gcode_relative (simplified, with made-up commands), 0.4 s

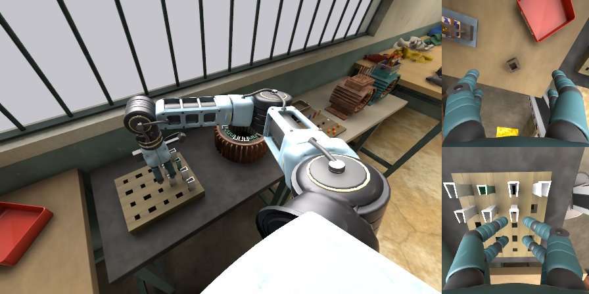R 461 -197 121, -1 0 -100, -96 29 1, 23, tips 18 -19 131, 19 20 131, -19 20 131, -19 -20 131. L 511 295 287, 0 0 -100, 0 -100 0, 112, tips 19 66 131, 19 -66 131, -19 -66 131, -19 66 131. Base. Head -49 46. Camera 107 -60 592, 45 -52 -72, -75 -66 0

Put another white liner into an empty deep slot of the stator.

T1 G91 G1 X-0.6 Y-0.4 Z-13.1 A0.0 B0.0 C0.0 S22.6
T2 G91 G1 X-0.1 Y-0.3 Z0.1
